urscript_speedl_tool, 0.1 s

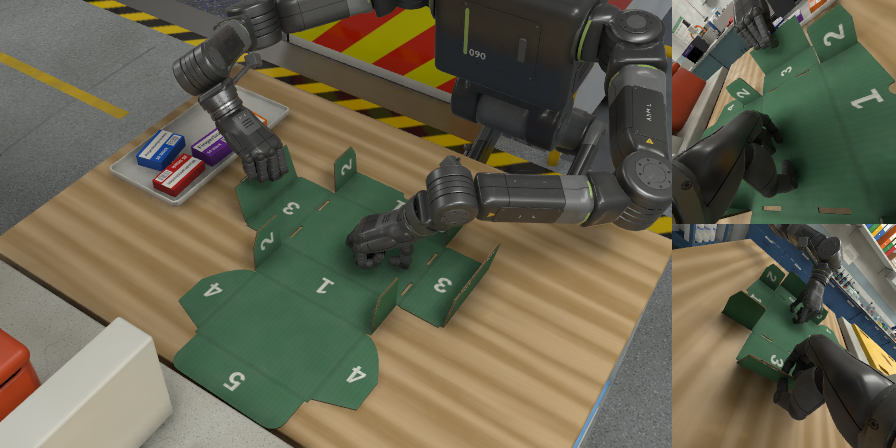R -124 909 1026, 8 99 -7, 75 -11 -65, 0, tips 17 34 107, 19 53 108, 6 43 74, -10 40 66, -21 39 60. L 69 954 864, 0 100 0, 95 0 -30, 16, tips 17 -25 106, 17 -68 107, 6 -43 74, -10 -41 66, -21 -39 60. Base. Camera 953, 0 71 71, 100 0 0

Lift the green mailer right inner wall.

speedl(in_tool([0.003, 0.001, -0.002, 0.00, 0.00, 0.00]), a=5) # right
rq_move(255) # right
set_thumb([0.009, 0.069, -0.032]) # right
set_index([0.015, -0.060, -0.033]) # right
set_middle([0.001, -0.004, -0.021]) # right
set_ring([0.000, 0.000, -0.021]) # right
set_little([0.004, 0.000, -0.022]) # right
speedl(in_tool([0.003, 0.002, 0.005, 0.00, 0.00, 0.00]), a=5) # left
rq_move(210) # left
set_thumb([0.000, 0.000, 0.000]) # left
set_index([0.000, 0.000, 0.000]) # left
set_middle([0.000, 0.000, 0.000]) # left
set_ring([0.000, 0.000, 0.000]) # left
set_little([0.000, 0.000, 0.000]) # left
set_base([0.000, 0.000, 0.00])
